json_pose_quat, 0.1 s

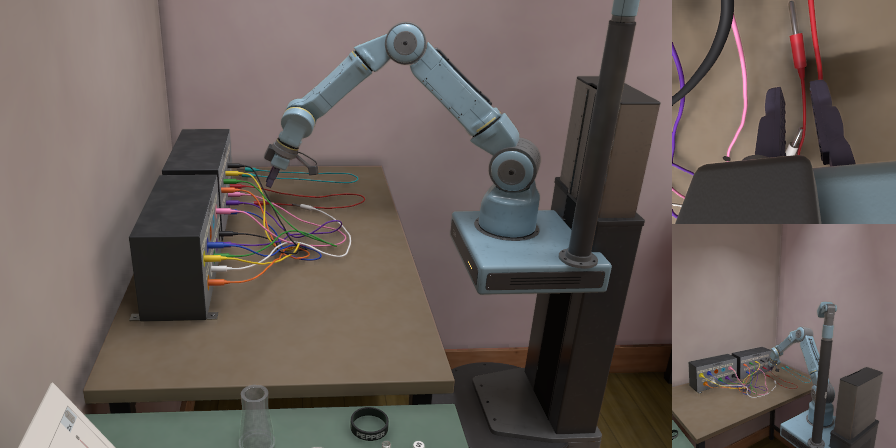R 681 -121 75, 42 1 -91, 1 -100 0, 20. Base. Camera 612 1573 748, -6 -90 -43, -100 6 1
{"arm": {"position": [0.681, -0.121, 0.075], "rotation": [0.002, -0.976, -0.004, -0.217], "gripper": 0.020}, "base": [0.000, 0.000, 0.000]}

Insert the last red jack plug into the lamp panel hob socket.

{"arm": {"position": [0.695, -0.115, 0.055], "rotation": [0.002, -0.976, -0.001, -0.216]}}
